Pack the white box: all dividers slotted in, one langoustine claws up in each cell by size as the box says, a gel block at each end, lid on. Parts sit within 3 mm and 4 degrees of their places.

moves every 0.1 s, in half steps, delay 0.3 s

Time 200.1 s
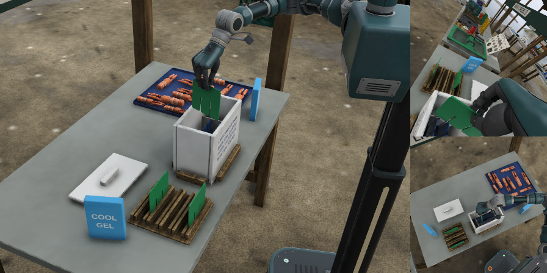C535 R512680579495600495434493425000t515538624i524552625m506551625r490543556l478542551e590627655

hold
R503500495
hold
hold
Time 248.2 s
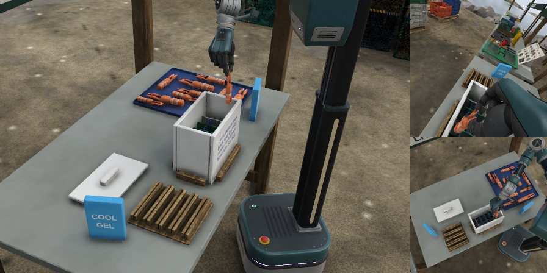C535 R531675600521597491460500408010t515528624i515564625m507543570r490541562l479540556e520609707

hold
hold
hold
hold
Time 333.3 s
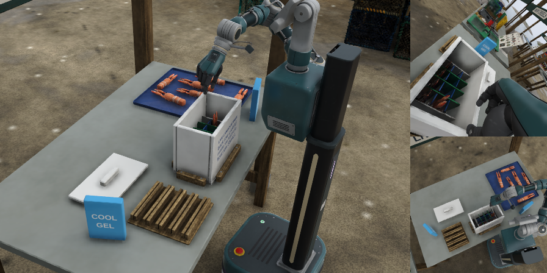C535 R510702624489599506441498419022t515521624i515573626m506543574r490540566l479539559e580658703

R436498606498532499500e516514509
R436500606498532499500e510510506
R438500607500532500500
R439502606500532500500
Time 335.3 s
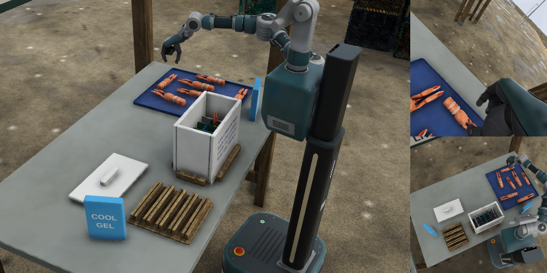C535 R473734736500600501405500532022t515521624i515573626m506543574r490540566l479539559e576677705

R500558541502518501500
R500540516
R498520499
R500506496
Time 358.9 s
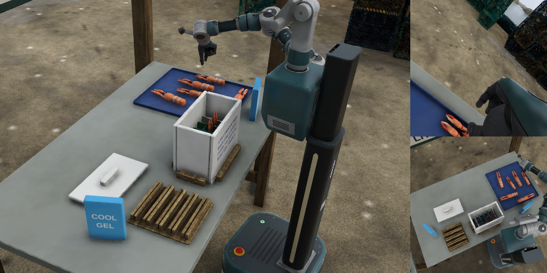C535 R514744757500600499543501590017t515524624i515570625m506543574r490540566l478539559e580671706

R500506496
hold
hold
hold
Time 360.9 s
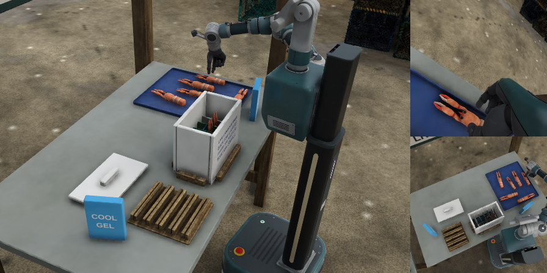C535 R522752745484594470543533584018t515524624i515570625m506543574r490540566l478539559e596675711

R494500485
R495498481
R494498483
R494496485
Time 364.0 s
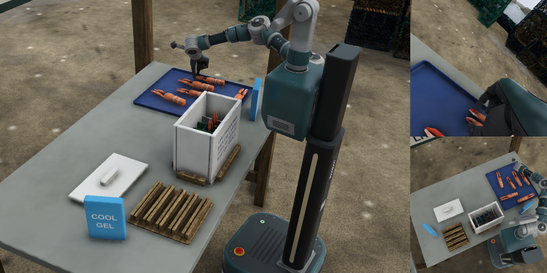C535 R503758747500600500536500593018t515524624i515570625m506543574r490540566l478539559e570680703

hold
Rt500504500i500496500
hold
Rt500504500i500495500
Rt501500500i500498500
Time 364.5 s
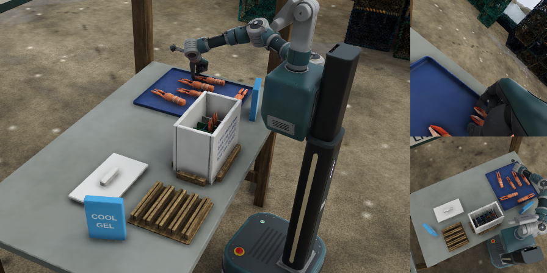C535 R503759747500600500536500593018t515524624i515570625m506543574r490540566l478539559e570680702

Rt501504499i501495499m500501498r500500498l501500499
Rt501505499m500500497r500500497l501500497
R502482497497500494500t500507499i501494499m500500497r500500497
R505450496494500485500t500506499m500500497r500500497l500500497
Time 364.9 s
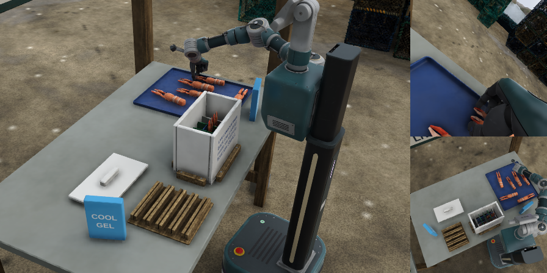C535 R503759747500600500536500593015t515526624i515567626m507543574r490540566l478539559e570680702

R511416492490500476500m500500497r500500497e477462485
R523396488486500467500m500500497l500501498
R539392480484500459500m500500497r500501498
R553400475482500458500
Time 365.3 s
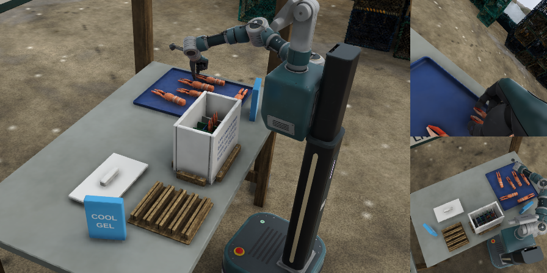C535 R504751747509600497537500593013t515527624i515566626m507544569r490540561l479539555e568676701

R560418474485498462500m500501498l500501499
R562438475487498465500r499501499
R557460477491500472500
R544478479494500483500
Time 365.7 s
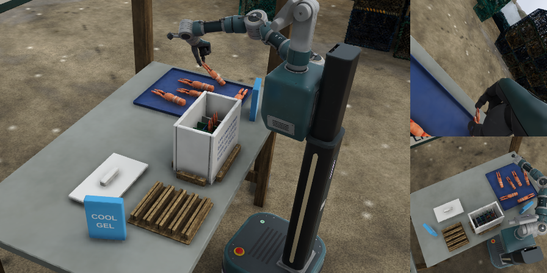C535 R513733743532594487537500593013t515527624i515566626m507544567r491541560l479540554e567668699

R531490485e517488507
R518492492
R514482492501500503500
R519464490504500509500
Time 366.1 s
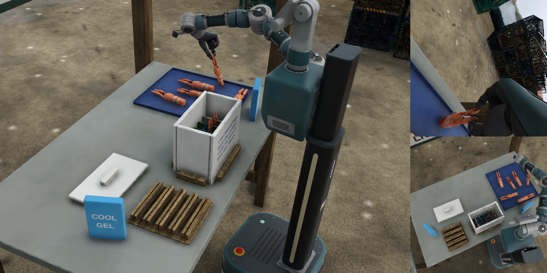C535 R523725739546587482536500593014t515527624i515566626m507545566r490541559l478541553e571664701

R532444484508500518500
R543432476513498530500
R540416465514490540500e620456519
R527398456514480545500e620458510
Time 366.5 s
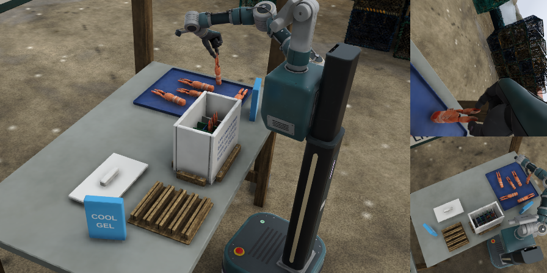C535 R527721738543589483536500593014t515527624i515566626m507545566r490541559l478541553e579659703

R504396443509468537500e591466501
R484422434505458519500e549476495
R467444429502448505500e517480491
R458450424500442500500e503478490
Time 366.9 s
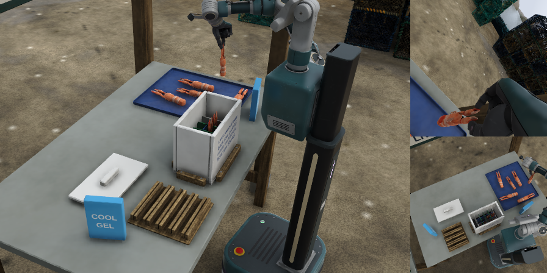C535 R532704731518598495527500596014t515527624i515566626m507545566r490541559l478541553e602651705

R461446419498440499500e503478490
R462444417500440500500e501478489
R462446417500440500500e499482490
R462448417500438500500e496484491
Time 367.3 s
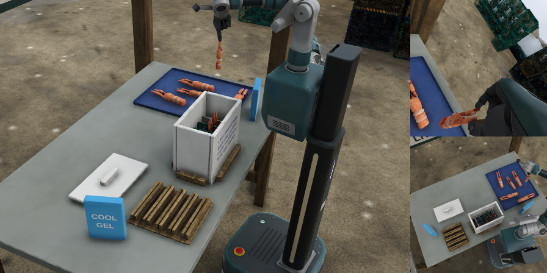C535 R525692717514599502491500600014t515527624i515566626m507545566r490541559l478541553e604646703

R464450416500438500500e498484492
R467450415499440502500e498486492
R470454414499440502500e495488493
R475458413500438500500
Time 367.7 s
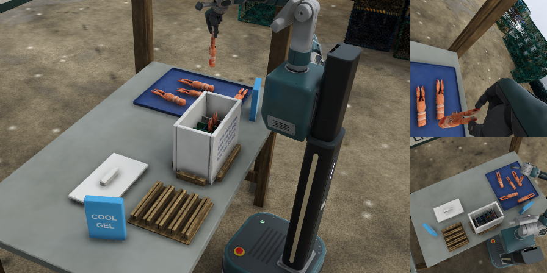C535 R517680699512599508446500584014t515527624i515566626m507545566r490541559l478541553e603642701

R481462411500438500500
R485466407499440502500
R491470406499440502500
R495476403500438500500e492496498
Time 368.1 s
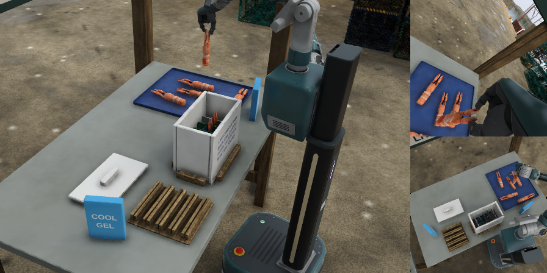C535 R511672685509599512419500558014t515527624i515566626m507545566r490541559l478541553e602639700

R500480402498438499500e490498497
R505484400498440499500e488500498
R511488398500440500500e484504500
R515492396500438500500e479504500
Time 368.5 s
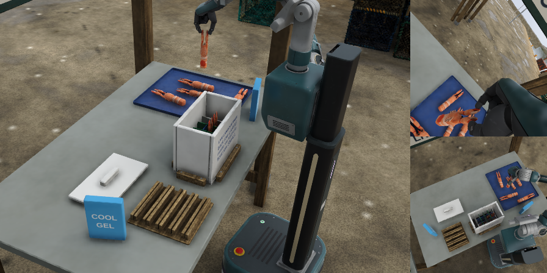C535 R509667666503599514402500519014t515527624i515566626m507545566r490541559l478541553e600638699

R520496394498438499500
R523498394498440499500
R523500394498440499500
R522500391500438500500
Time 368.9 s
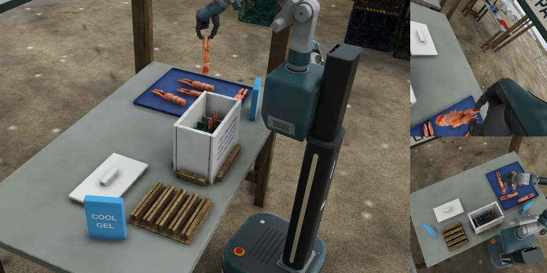C535 R511665646497599514403500477014t515527624i515566626m507545566r490541559l478541553e595638698

R521502393500440500500e448502487
R519502392498442499500e443500479
R516502390498446499500e433500472
R507506389498450499500e423500462
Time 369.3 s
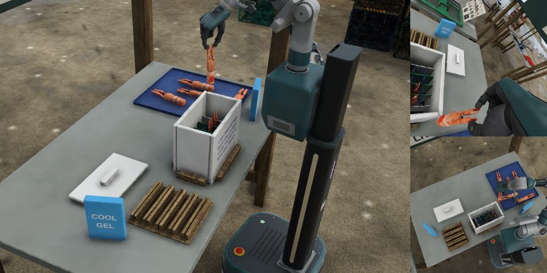C535 R515665624491599512421500438014t515527624i515566626m507545566r490541559l478541553e585639696

R497508391500460500500
R489512397500472500500
R485512412498482499500
R483510431498490499500
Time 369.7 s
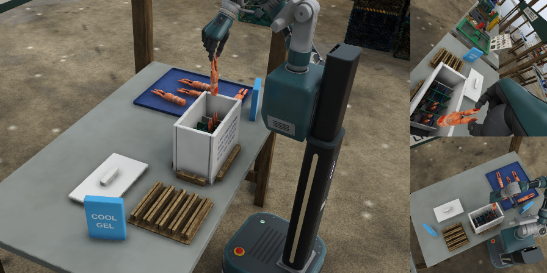C535 R517666600488599507451501413014t515527624i515566626m507545566r490541559l478541553e571638688

R485508453499494502500e473492471
R491506472499498502500
R497502485
hold
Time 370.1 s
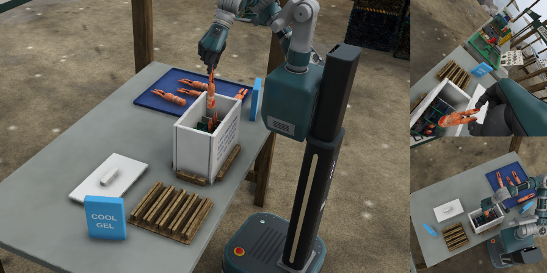C535 R514668585488599506460500409014t515527624i515566626m507545566r490541559l478541553e560636679

hold
hold
hold
hold
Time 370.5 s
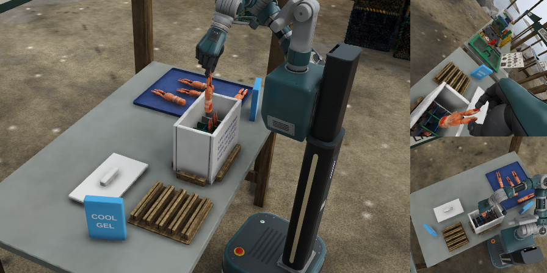C535 R513668584487599505460500408014t515527624i515566626m507545566r490541559l478541553e560635678

hold
R499502497
hold
R497508496
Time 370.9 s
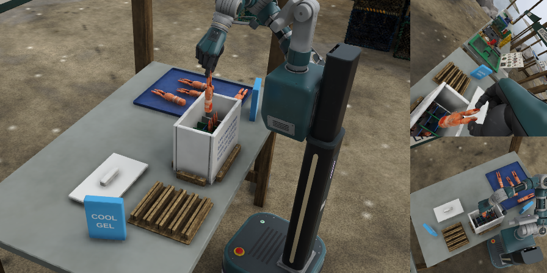C535 R513668584487599505460500408014t515527624i515566626m507545566r490541559l478541553e560635678

R498514495
R497524494
R497532494503500499500
R497544494
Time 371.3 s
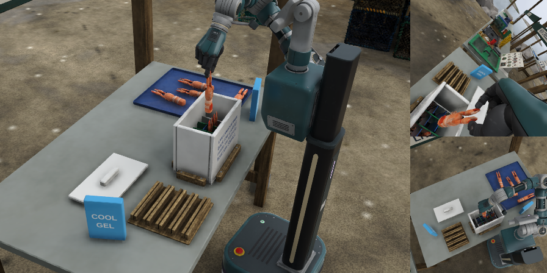C535 R513669584487599505460500409014t515527624i515566626m507545566r490541559l478541553e559636678

R496552495
R497562496e492518507
R497568496e493518508
R499576497
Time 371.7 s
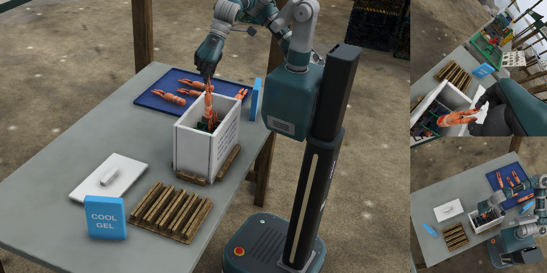C535 R512677583488599506460501409014t515527624i515566626m507545566r490541559l478541553e557639678

R501580498
R501580498
R500580496e485524503
R500576496e486522501
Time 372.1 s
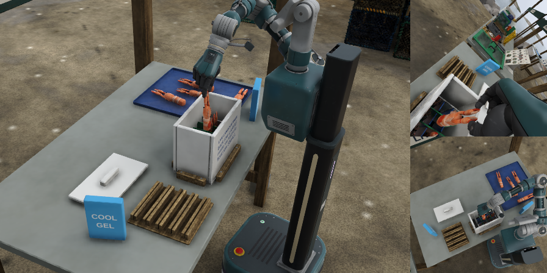C535 R512691583488599506460501408014t515527624i515566626m507545566r490541559l478541553e555643679

R499574497e485522498
R501566498
R501558498
R501548498
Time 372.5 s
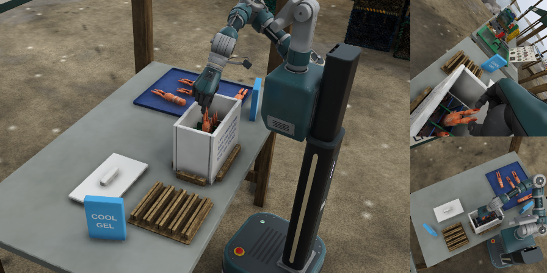C535 R512707583488599506460501408014t515527624i515566626m507545566r490541559l478541553e552648679

R501540498
R499528497
R499518497
R501510498
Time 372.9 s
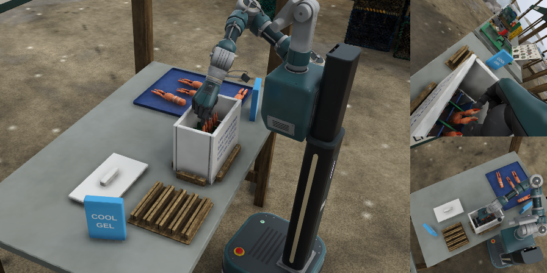C535 R512719583488599506460501408014t515527624i515566626m507545566r490541559l478541553e549652679

R501504498
hold
hold
Rt501503499i500497499
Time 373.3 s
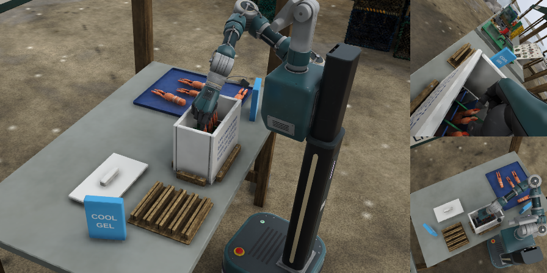C535 R512722583488599506460501408014t515527624i515566626m507545566r490541559l478541553e549654679

Rt500501500i500499500
Rt500499500i500501500
Rt500498500i500502500
Rt500498500i500502500
hold
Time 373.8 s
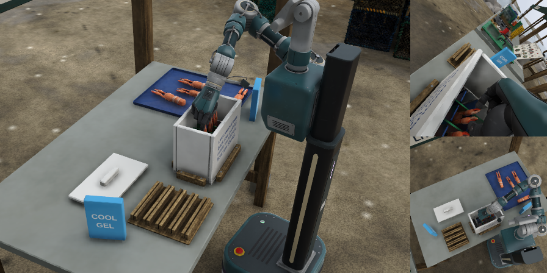C535 R512722583488599506460501408016t515526624i515568626m507545566r490541559l478541553e549654679

Ri500502500m500500502r500500502l500500501
R502498497i500501500m500499505r500498503l500499504
R502494497l501498503
R501488498m500500504r500500502l501499503
R501484498r500500502
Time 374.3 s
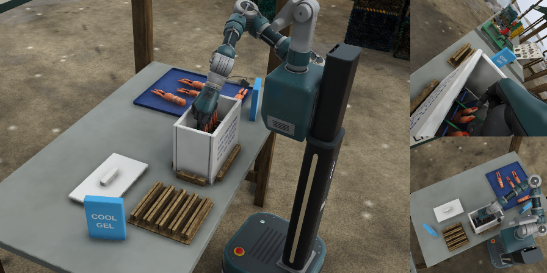C535 R512722583488599506460501408018t515524624i515570626m507544567r490541560l478541554e549654679

R501480498m500500502r500500502l500500502
R502482497m499500502r500500502
R499486497r500500502e505488498
Rm500500502l501500501
